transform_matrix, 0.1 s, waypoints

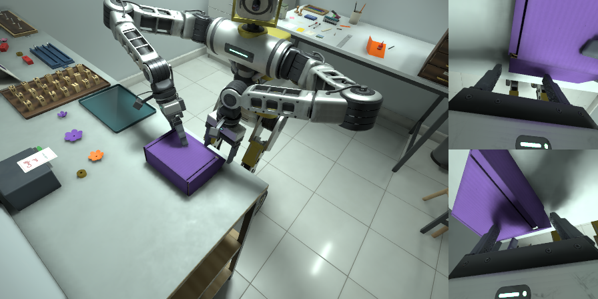R 407 -3 59, 4 40 -92, -47 -80 -37, 106. L 369 128 48, 11 -8 -99, -7 -99 7, 85. Base. Camera 820 420 618, -59 -36 -72, -59 80 9
right matrix: 0.884 -0.466 0.040 0.407 -0.441 -0.803 0.401 -0.003 -0.155 -0.372 -0.915 0.059; gripper: 0.106
left matrix: 0.992 -0.067 0.107 0.369 -0.059 -0.995 -0.081 0.128 0.112 0.074 -0.991 0.048; gripper: 0.085
base: 0.000 0.000 0.000

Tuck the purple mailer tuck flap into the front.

right matrix: 0.881 -0.472 0.020 0.407 -0.442 -0.808 0.389 -0.003 -0.168 -0.351 -0.921 0.079; gripper: 0.105
left matrix: 0.992 -0.063 0.105 0.373 -0.057 -0.997 -0.060 0.128 0.109 0.054 -0.993 0.042
